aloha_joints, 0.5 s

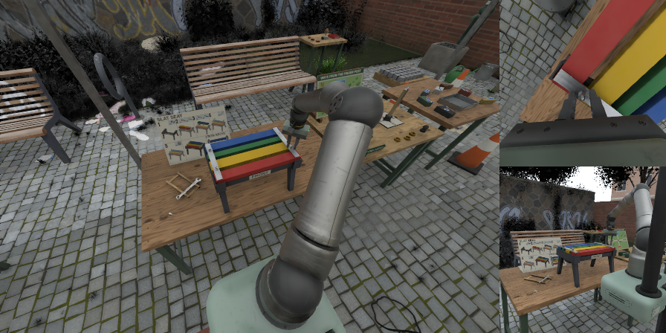R joints 50 43 28 84 -22 59 -151, 541 -317 272, 0 1 -100, 73 69 0, 24. Torso joints 572. Camera 5 120 862, 62 -25 -75, -37 -93 0
[0.879, 0.758, 0.485, 1.463, -0.381, 1.021, -2.635, 0.21, 0.572]

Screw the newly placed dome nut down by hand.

[0.858, 0.754, 0.456, 1.459, -0.363, 1.018, -2.537, 0.00, 0.572]
